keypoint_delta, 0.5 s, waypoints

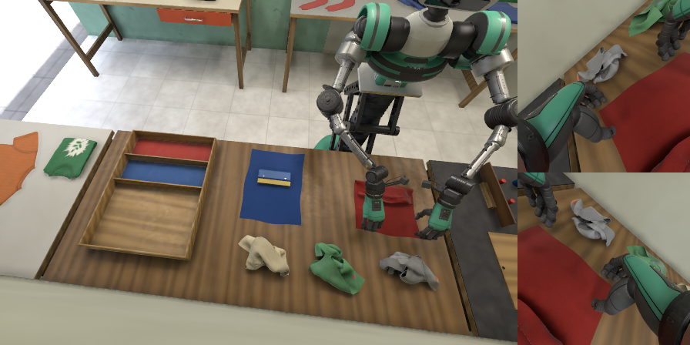R 465 921 287, 10 100 1, 2 1 -100, 53, tips 15 13 124, 21 81 126, 4 81 126, -13 81 121, -28 84 110. L 651 917 256, -9 100 2, 25 0 97, 54, tips 15 -13 124, 21 -81 126, 4 -81 125, -12 -82 122, -28 -84 109. Base. Camera 962, 1 88 48, 100 -1 0

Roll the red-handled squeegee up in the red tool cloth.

R496525508499502501499500492t500500500i500500500m500500500r500500500l500500500 L494526507500501501497498492t500500500i500500500m500500500r500500500l500500500 B500500500
